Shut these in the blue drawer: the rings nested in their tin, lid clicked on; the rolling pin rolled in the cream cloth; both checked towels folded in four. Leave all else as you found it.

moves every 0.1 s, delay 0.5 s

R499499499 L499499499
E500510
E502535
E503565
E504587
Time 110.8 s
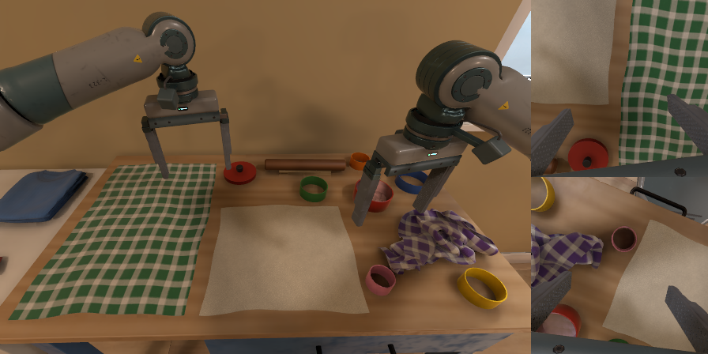C540 R562595332500600500403500477128e636565319 L462591362500600500403500477128e394544315 E486540

E504590
E503570
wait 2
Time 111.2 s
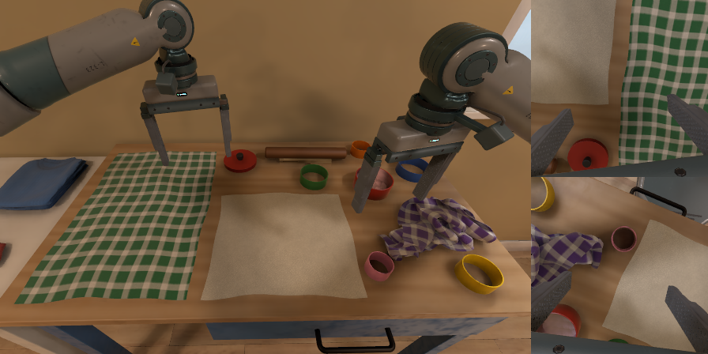C546 R562593333500600500403500477128e637563319 L463588364500600500403500477128e395542317 E487546

hold
hold
hold
hold
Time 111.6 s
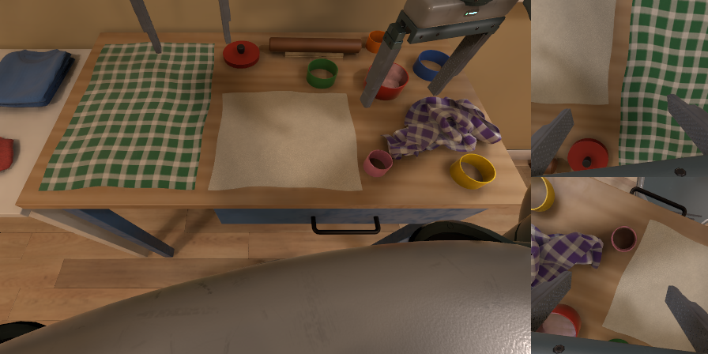C565 R564587337500600500402500478128e638557322 L464583368500600500402500478128e396536322 E487565

hold
R502499501500501500500
R505499505500503500500e506495494
R511500512500506500500e510492489
R517501519500508500492e514487484
R524502527501512500500e518485479
R530502534501515500489e517485479
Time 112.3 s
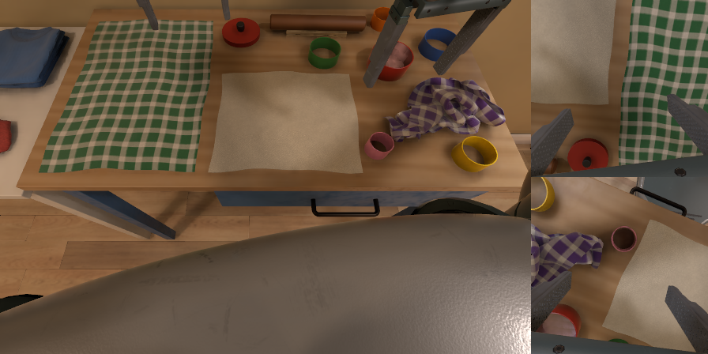C566 R564587337500600500402500479128e638557322 L464582369500600500402500479128e396536322 E487566

R535503540501517500500e513489482
R538503543501518500489
R539503544501519500500
R539503544501519499488
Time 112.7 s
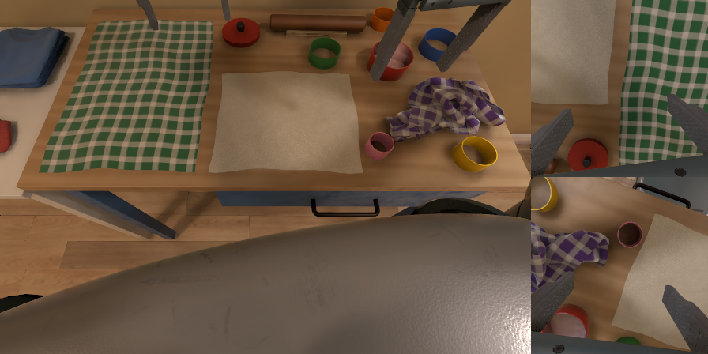C566 R569588343500600499401500487120e642553317 L464582369500600500402500479128e396536322 E487566

R539504544501519499500
R539504544501519499489
R539503544501519499500
R539503544501519499488
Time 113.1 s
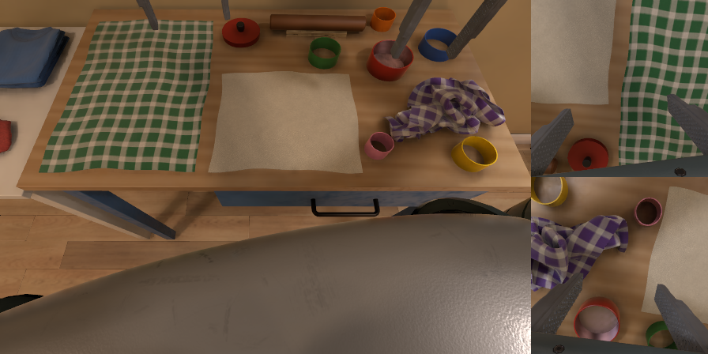C566 R580589356499600499400499506098e646551311 L464582369500600500402500479128e396536322 E487566

R539503545501519499500
R539504545501519499489
R538504545501519499500
R538506544501519499493
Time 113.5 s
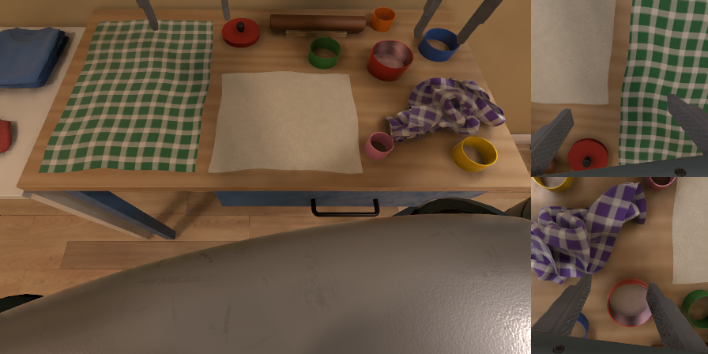C566 R593590371499600499404500527075e646552311 L464582369500600500402500479128e396536322 E487566

R536512543502519499500
R535520541502518499500
R531528536501517499500
R527534532501514499500
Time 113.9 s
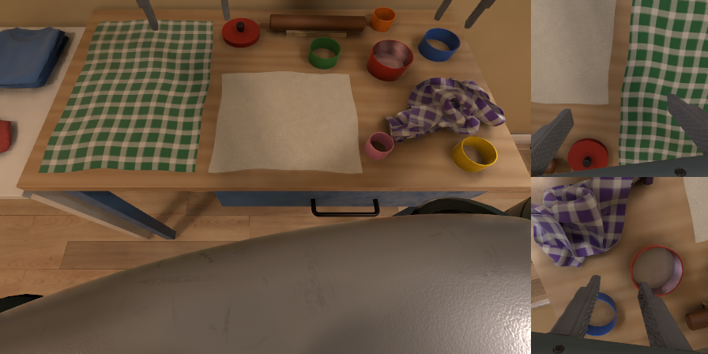C566 R606592385499600499412500547052e644552315 L464582369500600500402500479128e396536322 E487566

R521534525501510499500
R516531520
R511523514
R506515509
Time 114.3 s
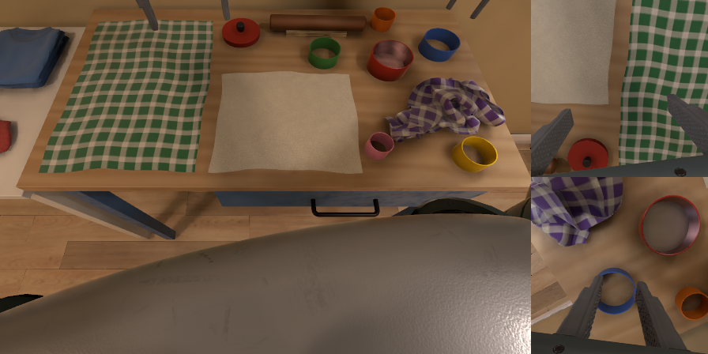C566 R617596398499600499422500562045e641553319 L464582369500600500402500479128e396536322 E487566

R503508504
hold
hold
hold
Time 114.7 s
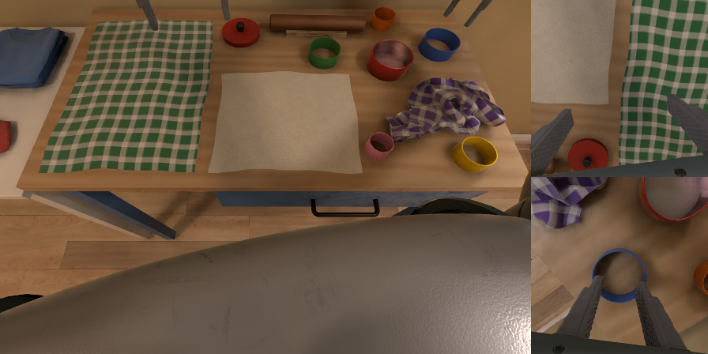C566 R624608406499600499429500571045e636557323 L464582368500600500402500479128e396536322 E487566

hold
hold
hold
R498497498
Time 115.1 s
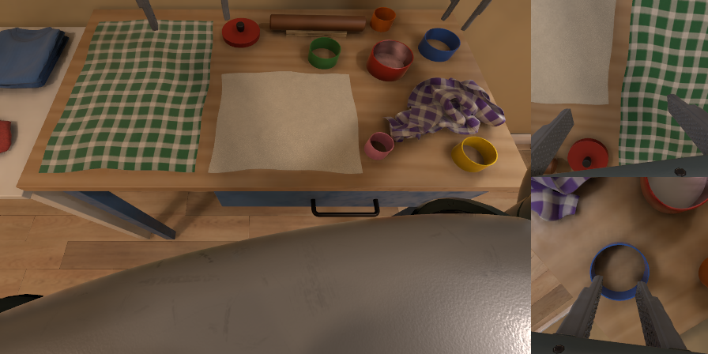C566 R626611408500600500429500571045e636557324 L464582368500600500402500479128e396536322 E487566

hold
hold
R499497498
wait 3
R499505498
R498512497500500500504
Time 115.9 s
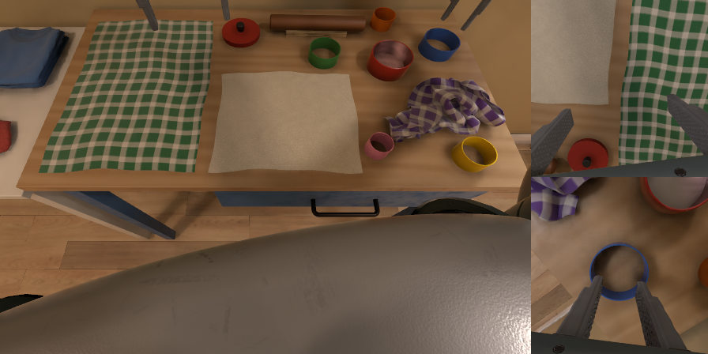C566 R625610408500600500429500571045e636557324 L464582368500600500402500479128e396536322 E487566

R497521496
R497526496500500500503
R498530496e500509499
R499530497
R499527498
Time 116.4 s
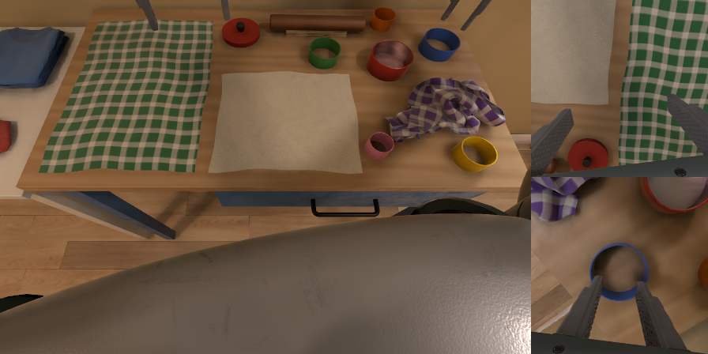C566 R625612407500600500429500571049e636558324 L464582368500600500402500479128e396536322 E487566

R499522498
R499514499
R499507499501500500508
R499501499
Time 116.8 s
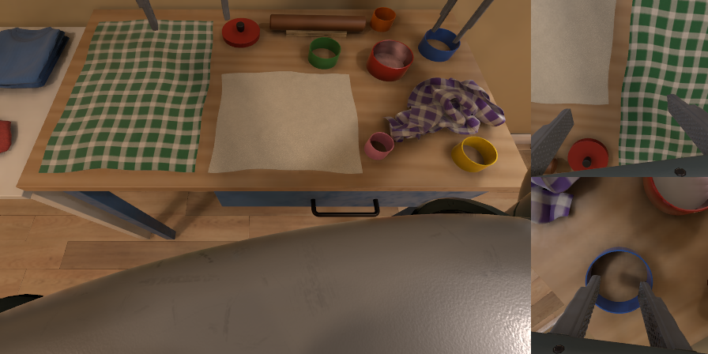C566 R625620407500600500429500571052e636560323 L464582368500600500402500479128e396536322 E487566

hold
hold
R499498499500500500506
hold
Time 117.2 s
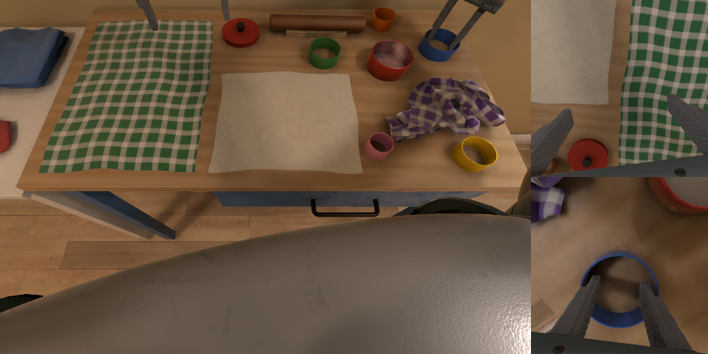C566 R624627407500600500429500571053e637563322 L464582368500600500402500479128e396536322 E487566

R499498499500500500507
hold
hold
hold
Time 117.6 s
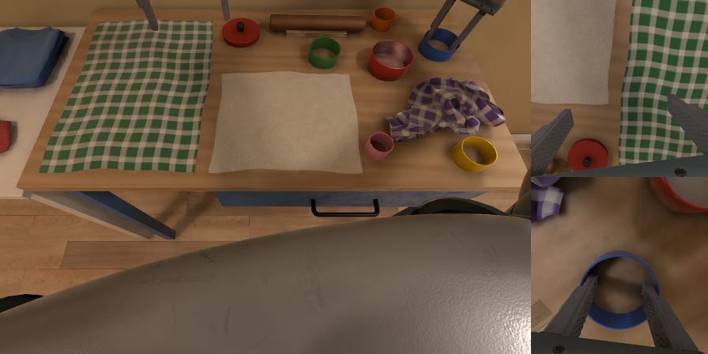C566 R625627407500600501429500571066e637563322 L464582368500600500402500479128e396536322 E487566

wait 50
R500494498
R499488498
R499476498
R498466498
R492458496
R484456492
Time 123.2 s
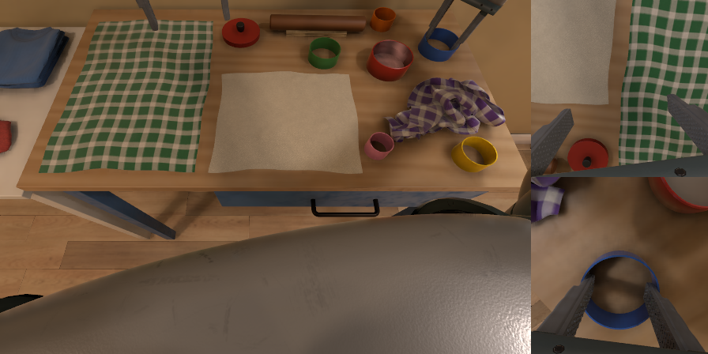C566 R624627407500600500429500571068e637563322 L464582368500600500402500479128e396536322 E487566

R472463487
R463473483
R456484480
R452491478
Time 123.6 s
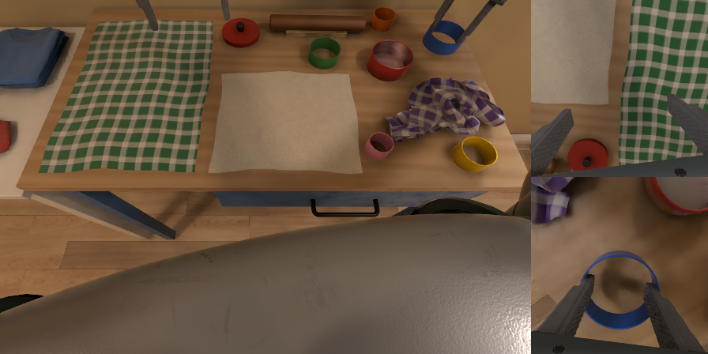C566 R624618406500600501429499571068e637560322 L464582368500600500402500479128e396536322 E487566

R451495477
R450497477
R450498477
R451499478
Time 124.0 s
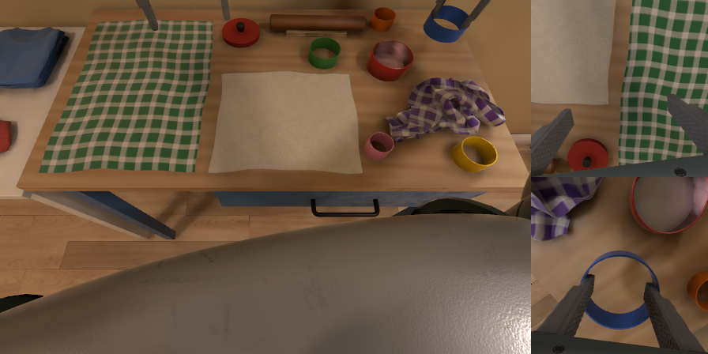C566 R614609402500600501429500571068e638557321 L464582368500600500402500479128e396536322 E487566

R457505480
R465512484
R478516489
R489515494
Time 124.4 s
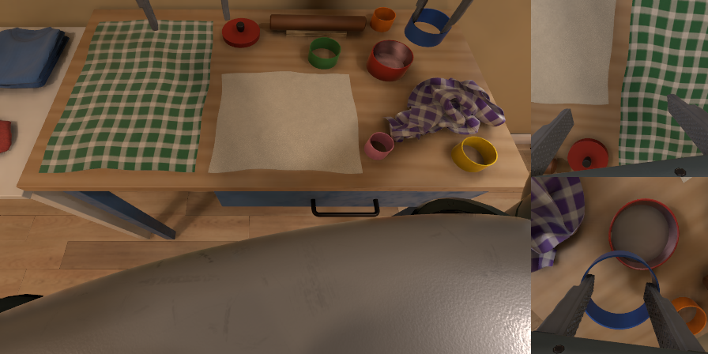C566 R598608395501600501429500571068e638558321 L464582369500600500402500479128e396536322 E487566

R496510497
hold
hold
L499499498
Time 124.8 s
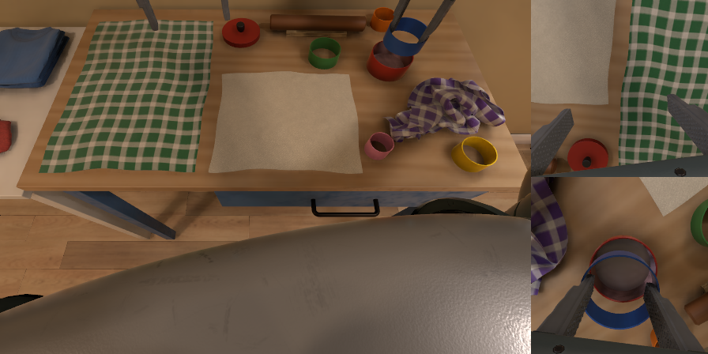C566 R587610391500600501429500571068e637560323 L464582369500600500402500479128e396536322 E487566

hold
hold
R499501499
R499503499
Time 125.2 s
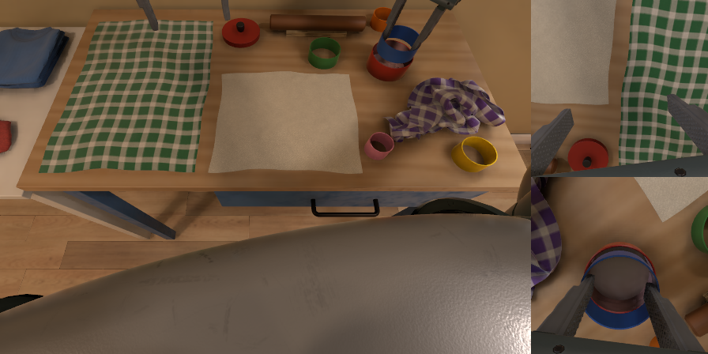C566 R585614390500600500429500571068e636562323 L464582368500600500402500479128e396536322 E487566

R499508499
R500511498
R500514498
R500515498
R499515499
R499515499
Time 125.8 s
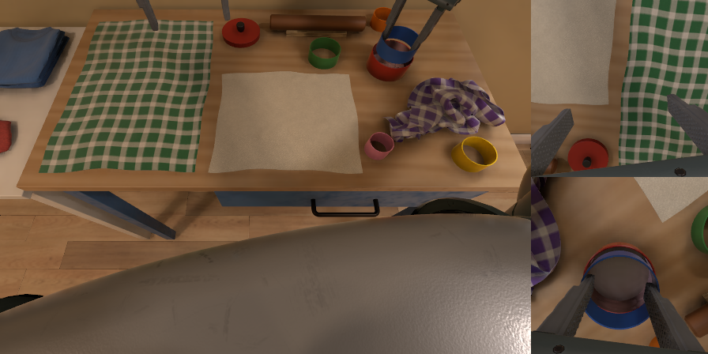C566 R585614390500600500429500571068e636562323 L464582368500600500402500479128e396536322 E487566

R499515499
R499515499
R499512499
R500509499
